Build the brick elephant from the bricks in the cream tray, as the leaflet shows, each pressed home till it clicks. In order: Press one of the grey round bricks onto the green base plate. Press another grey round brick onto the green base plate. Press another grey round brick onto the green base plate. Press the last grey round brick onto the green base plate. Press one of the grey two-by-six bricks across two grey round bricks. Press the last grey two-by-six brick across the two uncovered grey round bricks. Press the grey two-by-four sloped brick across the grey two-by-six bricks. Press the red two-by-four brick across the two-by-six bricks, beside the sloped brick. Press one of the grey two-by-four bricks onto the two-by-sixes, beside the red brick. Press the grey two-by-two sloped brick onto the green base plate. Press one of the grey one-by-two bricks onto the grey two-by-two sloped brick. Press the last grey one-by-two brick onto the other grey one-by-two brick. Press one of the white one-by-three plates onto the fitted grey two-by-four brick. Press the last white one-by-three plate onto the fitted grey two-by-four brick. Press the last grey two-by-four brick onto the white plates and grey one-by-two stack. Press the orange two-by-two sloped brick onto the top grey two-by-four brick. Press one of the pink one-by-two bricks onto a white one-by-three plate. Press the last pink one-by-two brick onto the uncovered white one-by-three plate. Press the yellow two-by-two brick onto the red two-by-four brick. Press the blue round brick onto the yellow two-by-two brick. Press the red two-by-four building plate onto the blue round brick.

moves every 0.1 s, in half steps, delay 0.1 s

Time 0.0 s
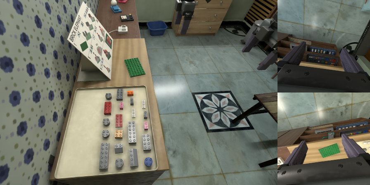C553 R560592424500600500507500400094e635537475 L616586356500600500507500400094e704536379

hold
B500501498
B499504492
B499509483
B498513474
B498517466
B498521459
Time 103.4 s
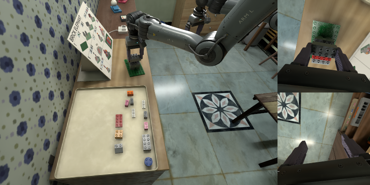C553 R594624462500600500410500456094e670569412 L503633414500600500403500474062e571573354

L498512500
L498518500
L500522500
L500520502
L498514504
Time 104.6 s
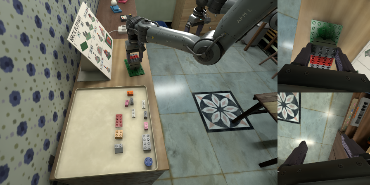C553 R594624462500600500410500456094e670569412 L503639415500600500404500473062e569573355

L504522496
L504526496
L504526496
L504516496
L504510498
L502506498
L502502498
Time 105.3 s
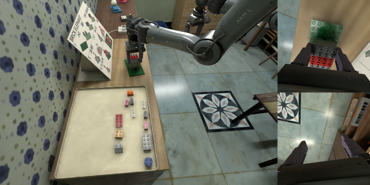C553 R594624462500600500410500456094e670569412 L503640415500600500404500473062e569573355

hold
hold
hold
L500502498500500500511
hold
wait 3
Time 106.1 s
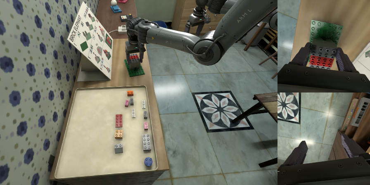C553 R594624462500600500410500456094e670569412 L503640415500600500404500473073e569573355

L500500502
L500494502
L500482500
L500474500
L500478500
L500486500
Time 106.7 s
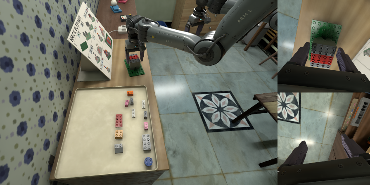C553 R594624462500600500410500456094e670569412 L503637415500600500404500473073e570573355

hold
L500498500
hold
hold
L499498490500500500472
L498496476
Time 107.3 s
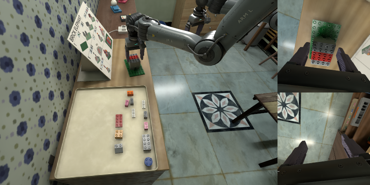C553 R594624462500600500410500456094e670569412 L503635415500600500404500473073e570573355

L494496444
L490494417500502500500
L486498391500504500500
L485504379500506500500
L485510375
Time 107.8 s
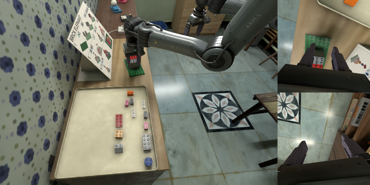C553 R594624462500600500410500456094e670569412 L501634397500600500403500475045e576575348

L485512375498504500500
L485512377498504500500
L483512375500504500500
L483512377500504500500
L485512377500504500500
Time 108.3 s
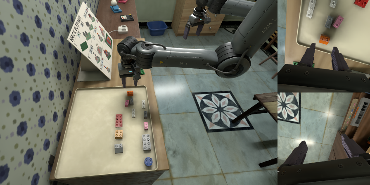C553 R594624462500600500410500456094e670569412 L497637362500600500402500479045e583576342

L485512377498504500500
L483512377498504500500
L483512375500504500500
L485512375500504500500
L485512375498504500500
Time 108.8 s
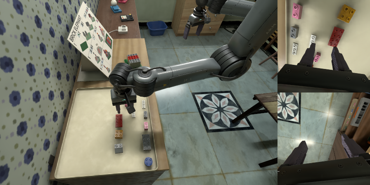C553 R594624462500600500410500456094e670569412 L492641325500600501401500483045e578575336

L485512377498504500500
L486510387500504500500
L487508403500504500500
L491506436
L496504466
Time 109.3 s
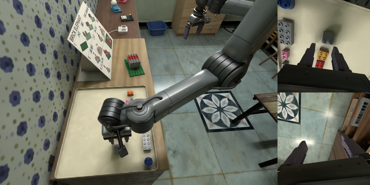C553 R594624462500600500410500456094e670569412 L488643297500600501401501487045e569573326

L499502488
hold
hold
hold
hold
hold
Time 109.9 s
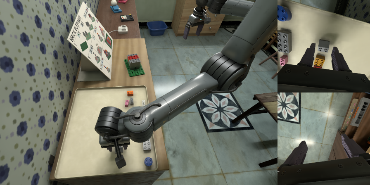C553 R594624462500600500410500456094e670569412 L488644292500600500401500487045e567572323

L500508502
L500516502
L500524502
L500528500
L500522500
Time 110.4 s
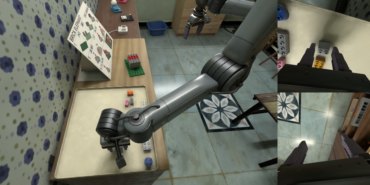C553 R594624462500600500410500456094e670569412 L488648292500600500401501487045e567571322

L500512500
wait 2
L500500500
hold
L500500500500500500460
L500500500500500500460
L500500500500500500460
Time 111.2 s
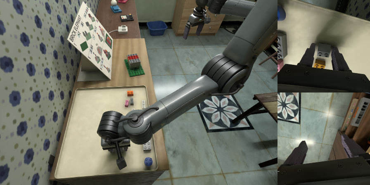C553 R594624462500600500410500456094e670569412 L488650292500600500401500487045e567571320

hold
L500500500500500500460
L500500500500500500490
L500500500500500500490
L500500500500500500490
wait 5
L500486500
L500470504
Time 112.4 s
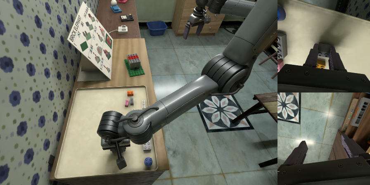C553 R594624462500600500410500456094e670569412 L488650292500600500401500487030e567571320

L504460522
L507460544500498500500
L513470573500496500500
L517484601500496500500
L518490617500496500500
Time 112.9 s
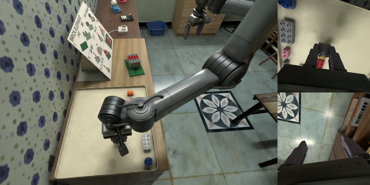C553 R594624462500600500410500456094e670569412 L489641302500600500401500485030e572574329

L521488621500496500500
L519488621500496500500
L521490623502496498500
L521488623502496498500
L519488623500496500500
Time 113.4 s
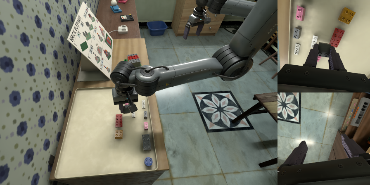C553 R595624462500600500410500456094e670569412 L495638334500600500402500482030e583576340

L519488621500496500500
L521488621502496500500
L521488623502496500500
L521490621500496500500
L519490621500496500500
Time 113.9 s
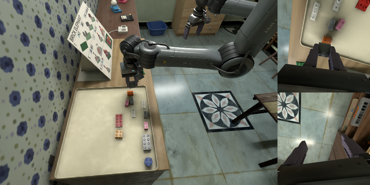C553 R595624462500600500410500456094e670569412 L500634368500600500403500478030e586576342

L519490619502496500500
L518494611502496500500
L517500595
L510502561500498500500
L504502532
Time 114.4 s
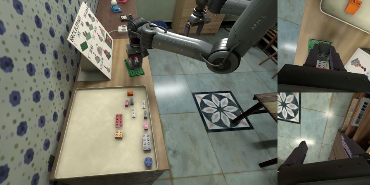C553 R594624462500600500410500456094e670569412 L506633401500600500403500474030e578575348

L501502510
hold
hold
L500500500
hold
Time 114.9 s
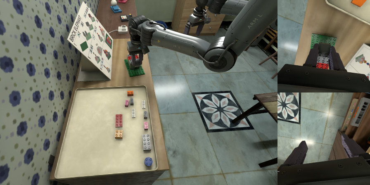C553 R594624462500600500410500456094e670569412 L506633403500600500404500474030e577575348

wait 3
L500504500
L500510500
L500524498500498500500
L500538498
L500550500
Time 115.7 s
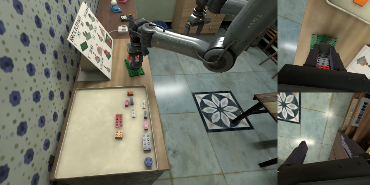C553 R594624462500600500410500456094e670569412 L506638403500600500404500473030e576575348

L500554502
L500544500
L500530500
L500518500
L500510502
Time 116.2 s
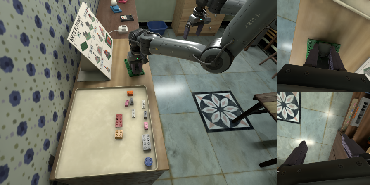C553 R594624462500600500410500456094e670569412 L506648403500600500404500473030e574574347

L500504502
L500506500
hold
hold
L502510498
L502516498
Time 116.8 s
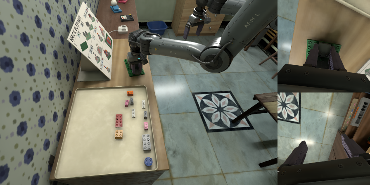C553 R594624462500600500410500456094e670569412 L506649403500600500404500473030e574574347

L502516498
L504514498500500500500
L504510498
L502506498
L502504498
L502502498
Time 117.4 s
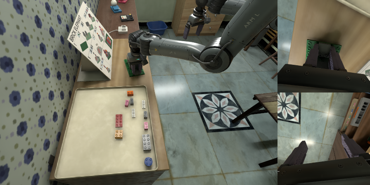C553 R594624462500600500410500456094e670569412 L506650403500600500404500473030e573574347

hold
hold
L502502498500500500515
hold
hold
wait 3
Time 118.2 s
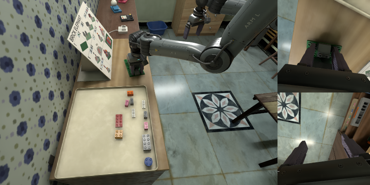C553 R595624462500600500410500456094e670569412 L506650403500600500404500473045e574574347

hold
hold
L500484502
L500466502
L500442500
L500428496500498500500
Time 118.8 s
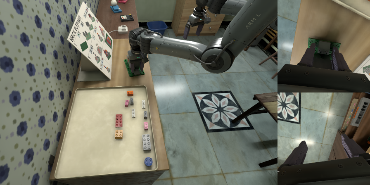C553 R594624462500600500410500456094e670569412 L506645403500600500404500473045e575575347

L497444482500488500500
L496474466500474498500
L494498440498456498500
L490510420498442500500
L490516411500436500500
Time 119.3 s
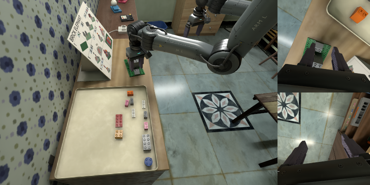C553 R594624462500600500410500456094e670569412 L505635393500600500413500450045e580575346

L490518411500434500500
L490518413500432500500
L490518411500432500500
L489516409498432500500
L490516411498434500500
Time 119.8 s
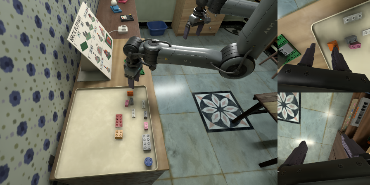C553 R594624462500600500410500456094e670569412 L502640369500600501461501408045e587576341

L490516417500440500500
L493514428500448500500
L495508452498464500500
L496504474498480500500
hold
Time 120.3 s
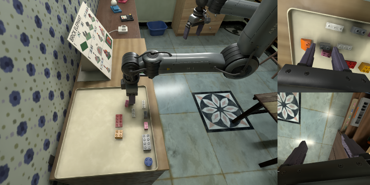C553 R594624462500600500410500456094e670569412 L500644350500600500508500400045e589576341

hold
hold
hold
L500508500500498500500
L500516500
L500524502500498500500
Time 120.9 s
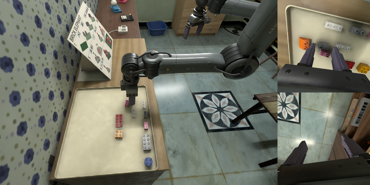C553 R594624462500600500410500456094e670569412 L500644350500600500509500400045e589576341

L500528502
L500522500
L500512500
L500506500
L500502500
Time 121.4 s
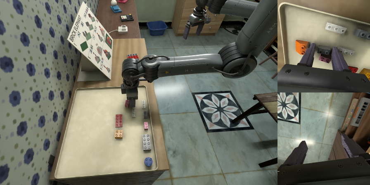C553 R594624462500600500410500456094e670569412 L500650350500600500510500401045e588576342

hold
hold
L500500500500500500460
L500500500500500500460
L500500500500500500460
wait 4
L500500500500500500467
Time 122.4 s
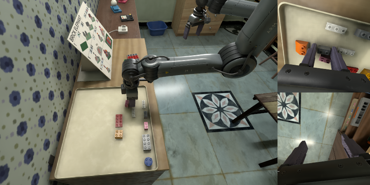C553 R594624462500600500410500456094e670569412 L500650350500600500510500401033e588576342

hold
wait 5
L500484500
L500466504500502500500
L501458518500512500500
L505456536500526500500
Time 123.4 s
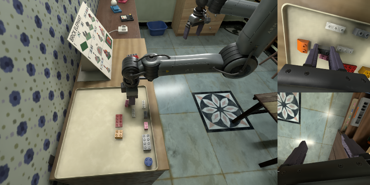C553 R594624462500600500410500456094e670569412 L500645350500600500508500400030e589576341

L506464560500544500500
L508474580500558500500
L509478592500566500500
L509478594502568500500
L509480592502568500500
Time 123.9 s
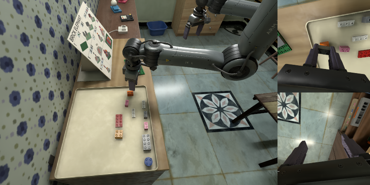C553 R594624462500600500410500456094e670569412 L502638368500600499466499406030e588576339

L511480593500568500500
L509480594500566500500
L509482592502566498500
L508492586502562498500
L507502576500554500500
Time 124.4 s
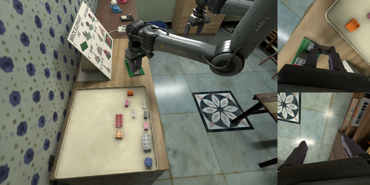C553 R594624462500600500410500456094e670569412 L504632393500600500416500446030e581575345

L506504550500536500500
L504502526502520500500
hold
L500502502
hold
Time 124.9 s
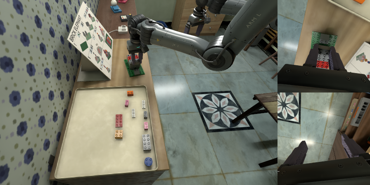C553 R594624462500600500410500456094e670569412 L506633405500600500404500473030e577575350

hold
hold
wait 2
L500506500
L500514500
L500528500
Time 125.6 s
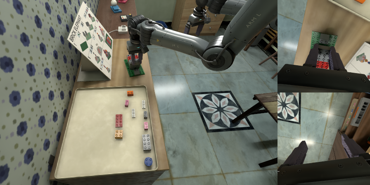C553 R594624462500600500410500456094e670569412 L506634405500600500404500473030e576575350

L500542500
L500542500
L500534500
L498520500
L500510500
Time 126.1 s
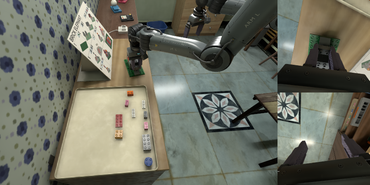C553 R594624462500600500410500456094e670569412 L506643405500600500404501473030e574574349

L500506500
L500506500
L500504500
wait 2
L502508500
L502512500
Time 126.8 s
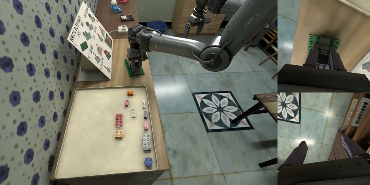C553 R594624462500600500410500456094e670569412 L505644405500600500404500473030e574574349

L502512498
hold
L502508500500500500500
L502504500
hold
L502502500
hold
hold
L502502500500500500515
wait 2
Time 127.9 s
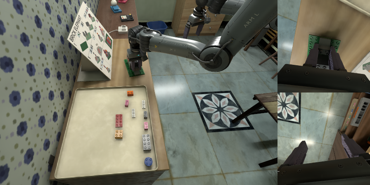C553 R594624462500600500410500456094e670569412 L505645405500600500404500473030e574574348

hold
hold
hold
hold
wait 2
L498500500e508500505
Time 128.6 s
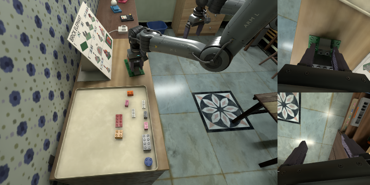C553 R594624462500600500410500456094e670569412 L506645405500600500404500473045e574574348

Le513500511
hold
Le507500510
hold
L502500502e505500516
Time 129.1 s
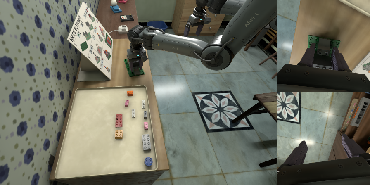C553 R594624462500600500410500456094e670569412 L505645405500600500404500473045e576574350

Le503498520
L500490500
L500474500
L501460492498496500500
L503448482500492500500
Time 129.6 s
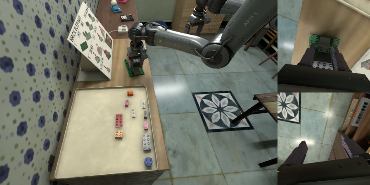C553 R594624462500600500410500456094e670569412 L506641405500600500404500472045e577574353

L507458453500478500500
L512486419500458500500
L518510388500444500500
L521518372500436498500
L519520368500434498500
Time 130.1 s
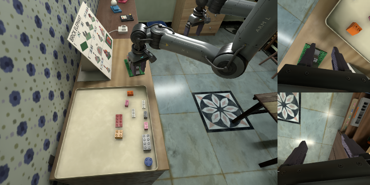C553 R595624462500600500410500456094e670569412 L509636385500600501419500441045e584576342

L519520368498432500500
L521520368498432500500
L520520366500432500500e539496517
L517518372500436500500e524498530
L514516385498440500500e510498531
